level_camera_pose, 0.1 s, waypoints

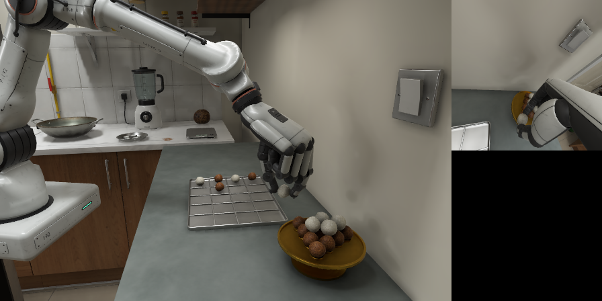R 126 262 584, 1 100 5, 86 1 -51, 13, tips 21 42 177, 22 88 178, 9 63 92, -14 60 82, -31 58 74. Base. Camera 397, 0 29 96, 100 2 0
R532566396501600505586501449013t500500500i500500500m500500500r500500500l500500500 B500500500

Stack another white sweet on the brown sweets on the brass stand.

R535564389502600504585500447000t501507498i501494498m501499501r500498501l501500500 B501500500
